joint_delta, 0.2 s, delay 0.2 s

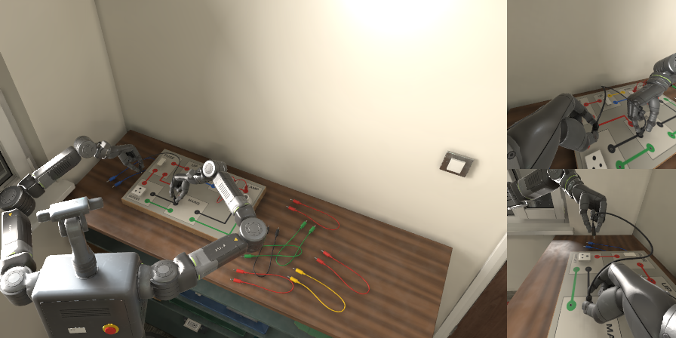R joints 94 62 -75 91 127 -67 -7, 503 -216 914, -38 44 -81, 74 67 2, 8, tips 15 30 124, 15 63 125, 6 43 74, -10 40 66, -22 40 59. L joints 104 20 -77 72 107 -54 28, 595 -79 995, -31 -54 -78, -84 55 -5, 1, tips 12 -35 124, 17 -57 127, 7 -45 65, -10 -42 58, -21 -41 53. Torso joints 168. Base. Camera -694 -438 2364, 68 -5 -74, -6 -100 2

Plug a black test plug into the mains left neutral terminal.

R499499500497500499498496t500503500i500496500m500500500r500500500l500500500 L500500500501500501500499t503491498i501509497m500500499l500500499 B500500500
